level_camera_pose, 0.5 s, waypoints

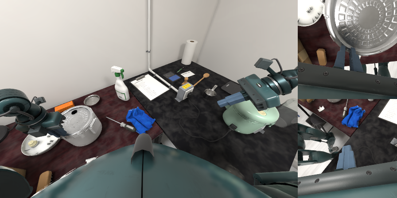R 274 284 239, -70 71 8, 13 1 99, 0. L -379 415 178, -1 100 0, 97 1 23, 12. Base. Head -2 47. Camera 579, 0 74 68, 100 0 0
R568571310430571508513501599000 L405604295499600500597501523012 B500500500 E500500

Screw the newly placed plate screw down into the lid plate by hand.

R568571310430571508513501599003 L405604295499600501522500597012
